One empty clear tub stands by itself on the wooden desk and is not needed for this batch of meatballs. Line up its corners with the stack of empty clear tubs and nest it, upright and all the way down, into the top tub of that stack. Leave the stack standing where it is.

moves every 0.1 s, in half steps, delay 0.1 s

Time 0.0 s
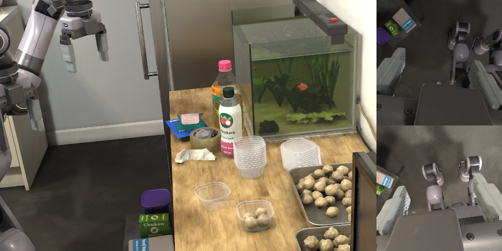C523 R397619526499600500433499426094e329577505 L425604604499600500433500426094e392573663

hold
Le510508503
Le526518507
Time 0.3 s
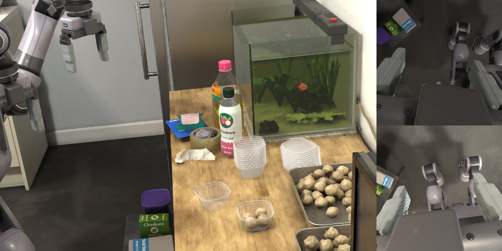C523 R397619526499600500433499426094e329577505 L425604604499600500433500426094e392573663

Le538526509
Le540528505
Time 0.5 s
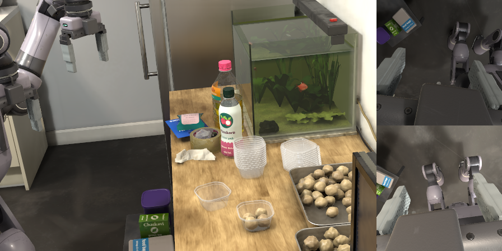C523 R397619526499600500433499426094e329577505 L425604604499600500433500426094e395574663

L500502500e537528506
L505520510e529532512
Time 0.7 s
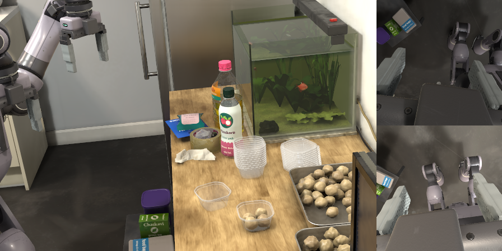C523 R397619526499600500433499426094e329577505 L425604604499600500433500426094e399577664

L511542518
L521568531498496499500
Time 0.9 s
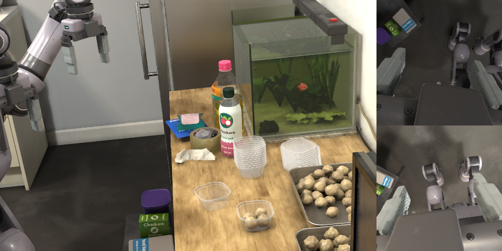C523 R397619526499600500433499426094e329577505 L426606604500600500433500426094e402581665

L526586541500492497500e519572548
L529598543500486494500e521588549
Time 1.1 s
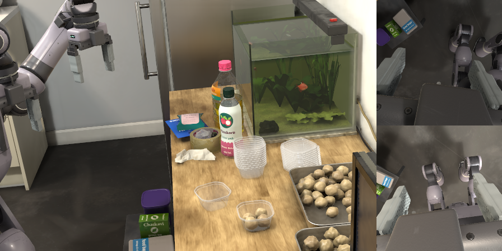C523 R397619526499600500433499426094e329577505 L428613607500600500434500425094e405587669

L530598542498482493500e526606543
L528582532498482493500
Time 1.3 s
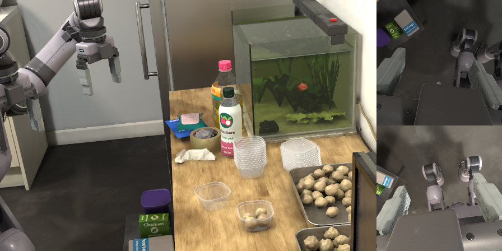C523 R397619526499600500433499426094e329577505 L432626613502600500439501421094e407596674

L524564521501484493500
L522554514501484493500e516568509
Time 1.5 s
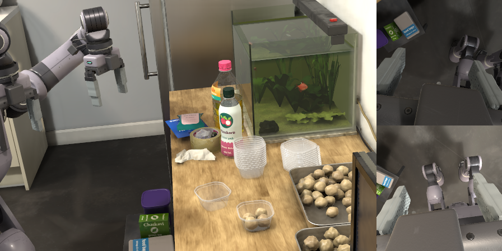C523 R397619526499600500433499426094e329577505 L434633616504600499443501418094e410608678

L529556509499484492500
L544570501498478490500
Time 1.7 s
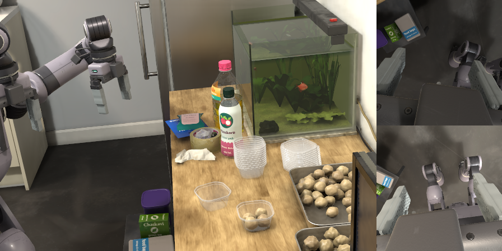C523 R397619526499600500433499426094e329577505 L436639617507600500448503415094e412616679

L558582491499472489500
L570576471498470487500
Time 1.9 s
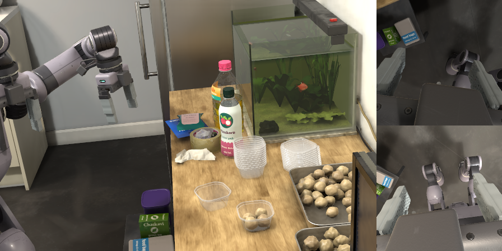C523 R397619526499600500433499426094e329577505 L442648617512599500457505410094e410616680

L576560452498472487500
L573542439496472489500e585616426
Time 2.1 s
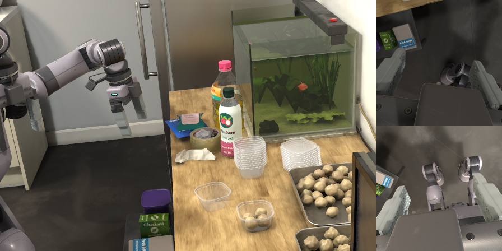C523 R397619526499600500433499426094e329577505 L450656613516599501467506406094e413618679

L569528432496472489500e574606411
L568516424498472487500e565570400
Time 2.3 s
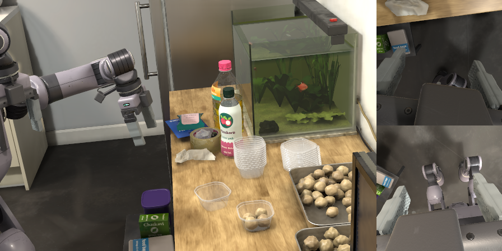C523 R397619526499600500433499426094e329577505 L458660606520598501477506403094e422631671

L569512417499470489500e556546395
L572510414498470487500e546532394
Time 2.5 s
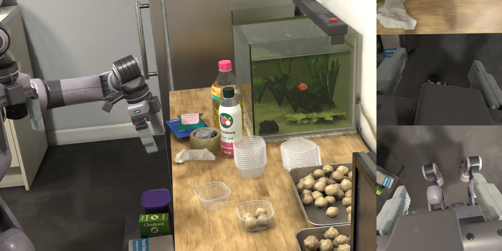C523 R397619526499600500433499426094e329577505 L465662598524597503488506401094e429639660

L573514415498470487500
L572516417498470487500
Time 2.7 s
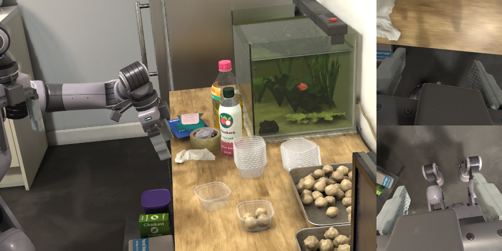C523 R397619526499600500433499426094e329577505 L473663588528596505499506400094e434642649

L572518417498470487500
L573520415496470486500
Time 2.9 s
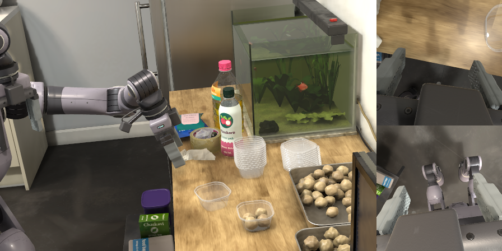C523 R397619526499600500433499426094e329577505 L480664579532594508510505401094e437644638

L570524418498472487500
L563528427498474487500
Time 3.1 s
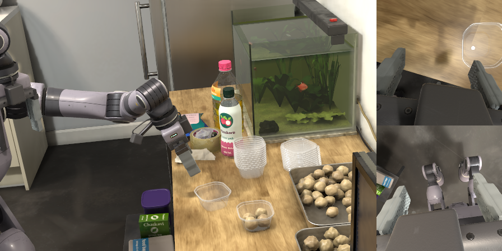C523 R397619526499600500433499426094e329577505 L488666570535593511521504402094e439644627

L556530438499476489500
L541526456498482493500
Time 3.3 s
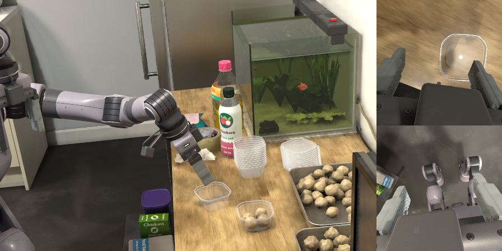C523 R397619526499600500433499426094e329577505 L495669563538591515531502405094e439643616

L526520470497486495500
L515512486498492496500e499490483
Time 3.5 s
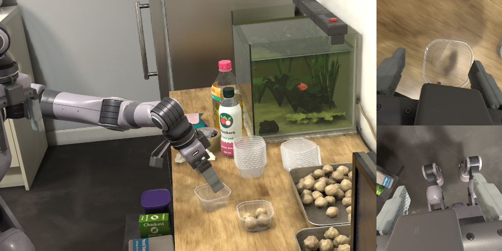C523 R397619526499600500433499426094e329577505 L499671559540590517536501407094e438642609

Le500496497
hold
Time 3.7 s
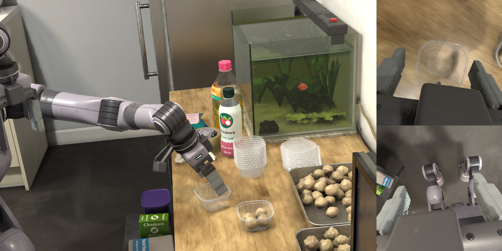C523 R397619526499600500433499426094e329577505 L500672558541590518539501408094e438641606

hold
L499508492
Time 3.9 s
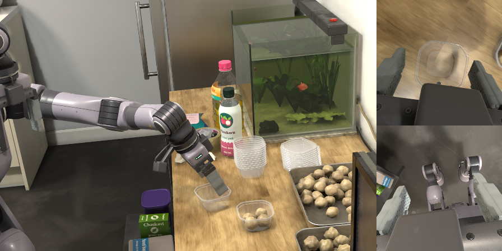C523 R397619526499600500433499426094e329577505 L500672558541590517538500408094e438641606

L499514486e498496493
L499518489500502500500e500494500
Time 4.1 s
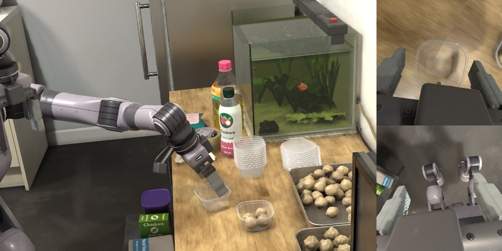C523 R397619526499600500433499426094e329577505 L500673557540590517538500408094e438641606

L500514497
L500510500
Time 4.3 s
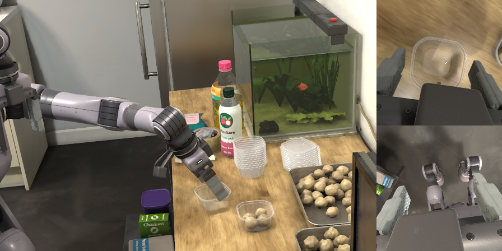C523 R397619526499600500433499426094e329577505 L500675556541590517538500407094e438640605

hold
hold
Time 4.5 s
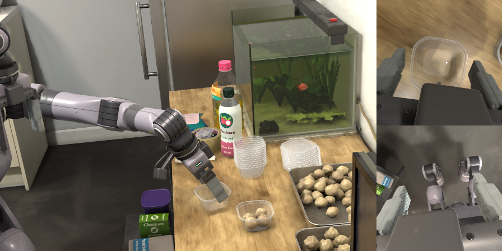C523 R397619526499600500433499426094e329577505 L500676556541590517538500407094e438640606

L498500499500500500484
hold
L500500500
hold
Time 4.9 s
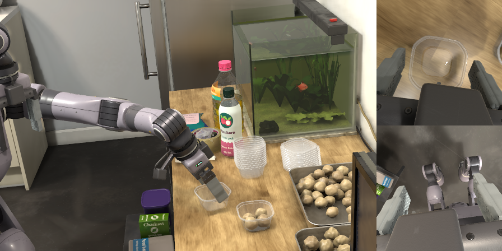C523 R397619526499600500433499426094e329577505 L500676556541590517538500407094e438641605

hold
hold
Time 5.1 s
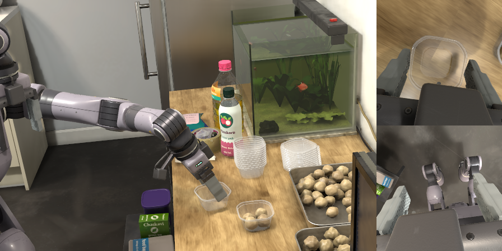C523 R397619526499600500433499426094e329577505 L500676556541590517538500407080e438641605

hold
hold
L500484500
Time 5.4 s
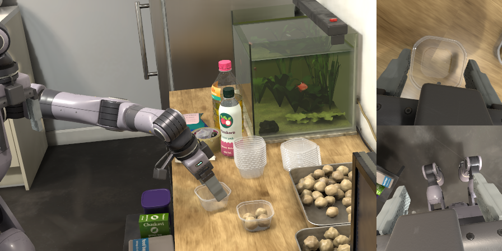C523 R397619526499600500433499426094e329577505 L500676556541590517538500407080e438641606

L500464500
L502440501500502500500
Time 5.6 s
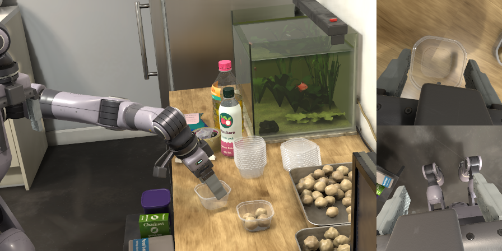C523 R397619526499600500433499426094e329577505 L500674556541590517538500407079e438640605

L505422507500506500500
L516412519500510500500
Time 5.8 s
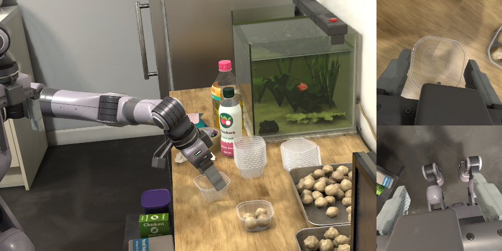C523 R397619526499600500433499426094e329577505 L500669556541590517537500407079e438637605

L525414532500512500500
L538426548500512500500
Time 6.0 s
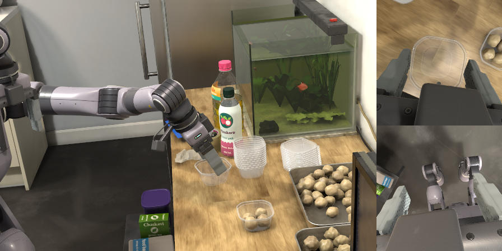C523 R397619526499600500433499426094e329577505 L502657558541590515533500406080e439632606

L547444565500512500500
L555466574498514499500
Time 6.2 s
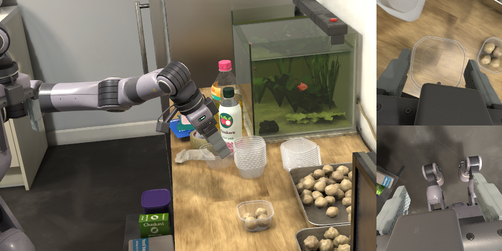C523 R397619526499600500433499426094e329577505 L506649564542590513529500404080e439627608

L560482578498514499500
L560494578501512498500
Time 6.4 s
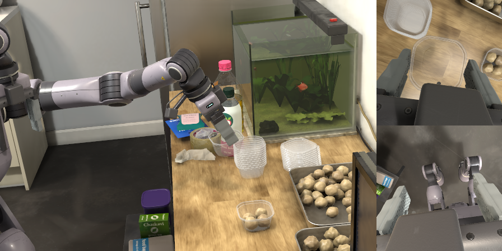C523 R397619526499600500433499426094e329577505 L512646572543590510523500403080e440625611

L557500575501512498500
L549506563501514498500
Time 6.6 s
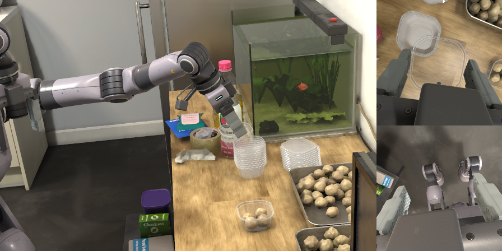C523 R397619526499600500433499426094e329577505 L519646581543590508519500402080e440623614

L538512551501514498500
L525518532500510500500
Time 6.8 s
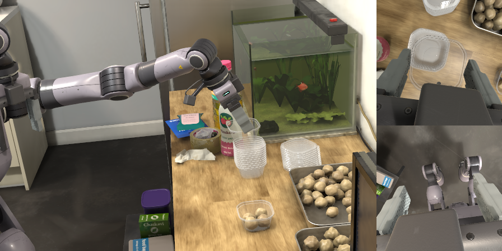C523 R397619526499600500433499426094e329577505 L523646586543590507515500401080e440622616

L514518517500506500500
L505512507500504500500
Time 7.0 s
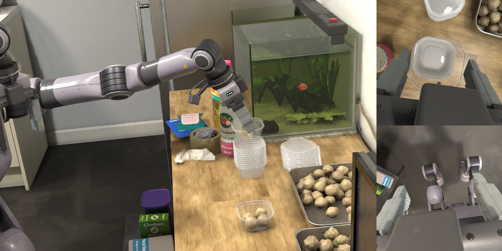C523 R397619526499600500433499426094e329577505 L526649590543590504510500401080e440622617

hold
L500500500
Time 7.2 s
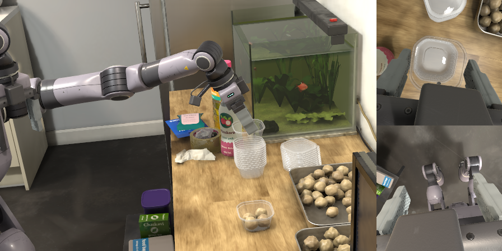C523 R397619526499600500433499426094e329577505 L526650591543590504509500400080e440623618

hold
L500502500
L502512501
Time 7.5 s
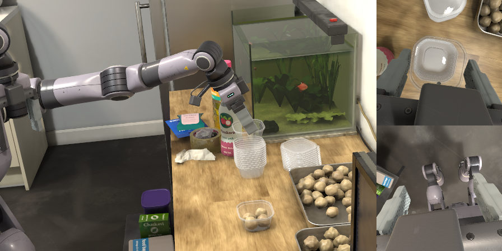C523 R397619526499600500433499426094e329577505 L526650591543590504509500400080e440623618

L502524504
L500530503498502499500
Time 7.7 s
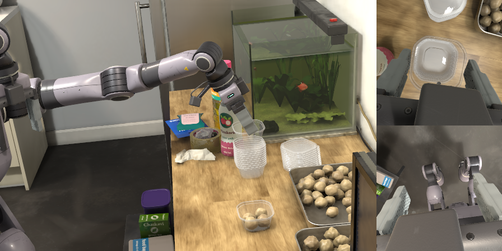C523 R397619526499600500433499426094e329577505 L526650591543590504509500400080e440623618

L499530502
L499528502
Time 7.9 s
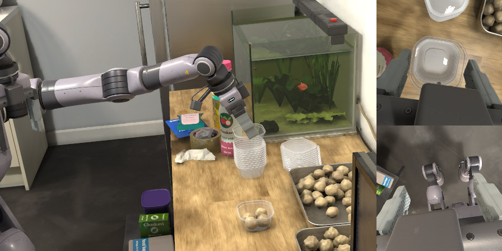C523 R397619526499600500433499426094e329577505 L526654591544590504508500400080e441626620

L500524500
L500520500
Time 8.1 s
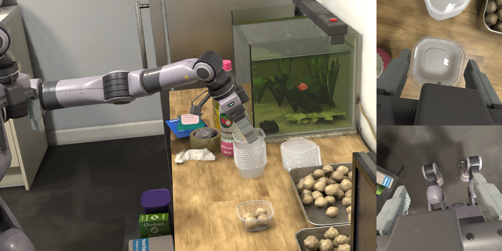C523 R397619526499600500433499426094e329577505 L526657591544590503508500400080e441628622

L500516500
L500512500
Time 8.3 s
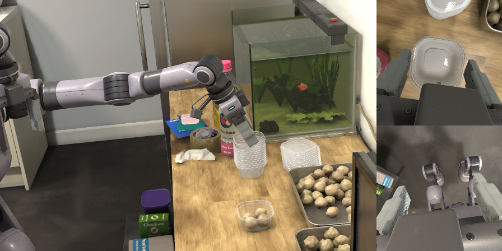C523 R397619526499600500433499426094e329577505 L526659591544590503508500400080e441629623

L500508500
hold
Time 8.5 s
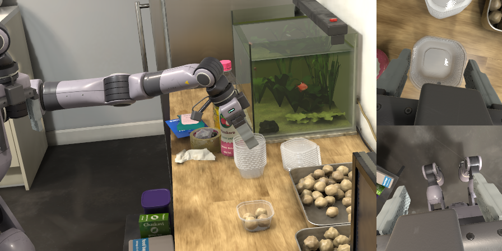C523 R397619526499600500433499426094e329577505 L526661591544590503508500400080e441630623

hold
L500504500500500500515
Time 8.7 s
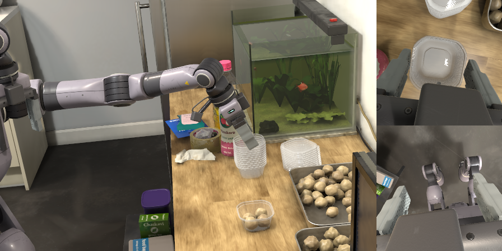C523 R397619526499600500433499426094e329577505 L526661591544590503508500400080e441630623

hold
hold
hold
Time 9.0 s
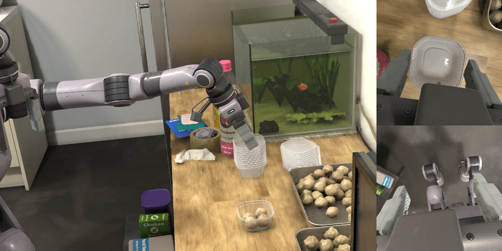C523 R397619526499600500433499426094e329577505 L526661591544590503508500400080e441630623

hold
hold
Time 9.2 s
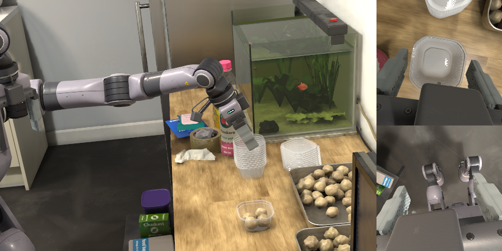C523 R397619526499600500433499426094e329577505 L526661591544590503508500400094e441630623

L500496500
L496488499
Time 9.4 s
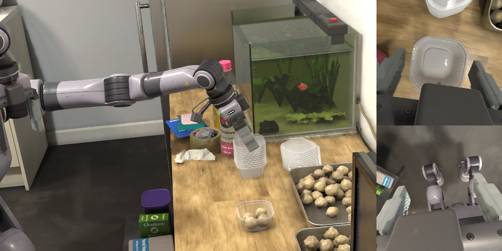C523 R397619526499600500433499426094e329577505 L526662591544590503508500400094e441630623

L489476498
L480458499
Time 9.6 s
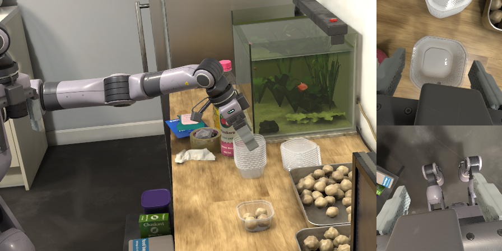C523 R397619526499600500433499426094e329577505 L526661591544590503508500400094e441630623

L473442498e501488511
L470434498e500488506
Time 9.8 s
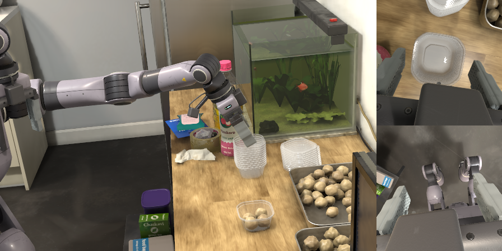C523 R397619526499600500433499426094e329577505 L524656591544590503508500400094e441629625

L469434497e498482509
L474448499
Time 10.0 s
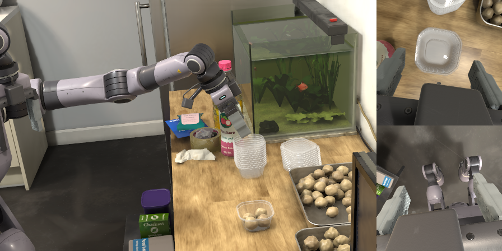C523 R397619526499600500433499426094e329577505 L521651591544590503508500400094e440628626

L483466498
L493484499502500501500
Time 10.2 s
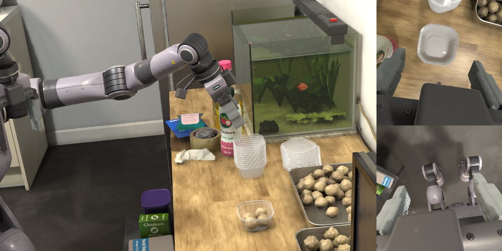C523 R397618526499600500433499426094e329577505 L518643590544590503508499400094e440625627

hold
L500500500
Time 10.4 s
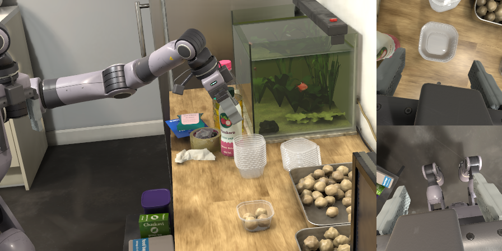C523 R397619526499600500433499426094e329577505 L517641590544590503508500400094e440624627

hold
hold
